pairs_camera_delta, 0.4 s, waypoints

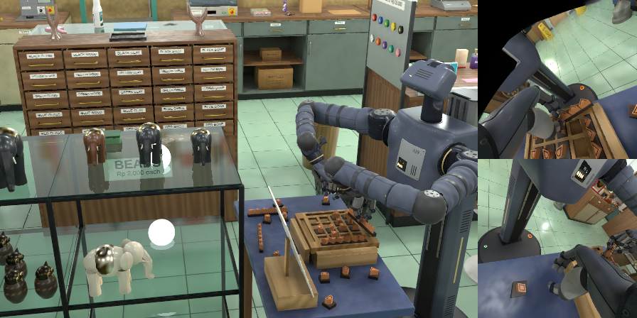R 344 132 2102, 0 92 40, 81 23 -54, 22, tips 15 28 125, 24 65 125, 6 66 125, -10 40 66, -21 39 60. L 405 194 1836, 1 91 42, -94 16 -32, 6, tips 15 -35 123, 23 -55 125, 6 -56 125, -10 -43 56, -22 -42 51. Camera 1828, 0 -91 -41

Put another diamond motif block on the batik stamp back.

R: position x=-10 y=-2 z=+60 rotation rx=+0.3 ry=+2.0 rz=+1.0 grip=+1 thumb thumb_x=+0 thumb_y=+0 thumb_z=+0 index index_x=+1 index_y=+1 index_z=+0 middle middle_x=+0 middle_y=+1 middle_z=+0 ring ring_x=+0 ring_y=+0 ring_z=-1 little little_x=+0 little_y=+0 little_z=+0 | L: position x=+15 y=-4 z=+56 rotation rx=+0.2 ry=+10.6 rz=+4.4 grip=-6 thumb thumb_x=+1 thumb_y=-9 thumb_z=-3 index index_x=+0 index_y=+4 index_z=-1 middle middle_x=+0 middle_y=+5 middle_z=-3 ring ring_x=+0 ring_y=+1 ring_z=+0 little little_x=+0 little_y=+0 little_z=+0
